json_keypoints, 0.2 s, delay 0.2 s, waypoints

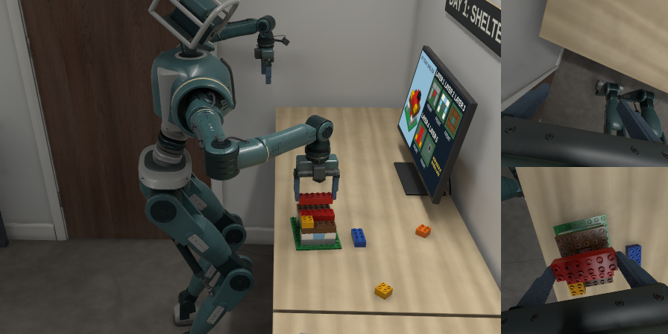R 350 -408 118, 0 -1 -100, 100 -8 0, 95. L 332 398 202, 1 0 -100, 0 -100 0, 110. Base. Camera 3 -1720 934, 11 87 -47, 99 -13 -1
{"right": {"points": [349.9, -406.8, 237.8, 293.1, -403.2, 117.6, 407.3, -411.9, 118.0]}, "left": {"points": [331.0, 398.1, 321.8, 331.7, 333.3, 201.6, 331.8, 463.3, 201.9]}, "base": [0.0, 0.0, 0.000]}

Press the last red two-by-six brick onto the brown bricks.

{"right": {"points": [351.0, -408.8, 218.1, 299.0, -405.7, 97.9, 403.8, -413.7, 98.3]}, "left": {"points": [331.8, 398.4, 321.7, 331.8, 333.4, 201.7, 331.8, 463.4, 201.7]}, "base": [0.1, 0.0, 0.000]}
